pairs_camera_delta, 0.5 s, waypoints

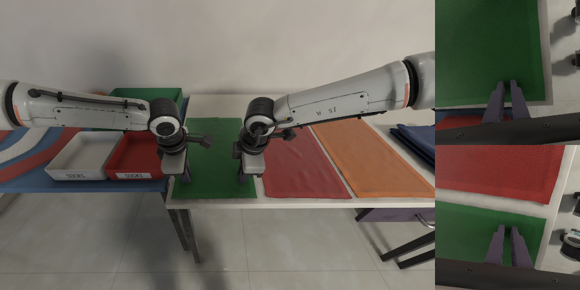R 78 99 555, -4 60 80, 0 80 -60, 14. L -98 99 555, 3 60 80, 0 80 -60, 13. Base. Head 0 43. Camera 1289, 0 -73 -68

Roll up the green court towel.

R: position x=+0 y=+32 z=-28 rotation rx=-0.1 ry=+0.0 rz=+0.0 grip=+1 | L: position x=-1 y=+33 z=-28 rotation rx=-0.2 ry=-0.1 rz=+0.1 grip=+1 | base forward=+0 left=+0 turn_left=+0.0
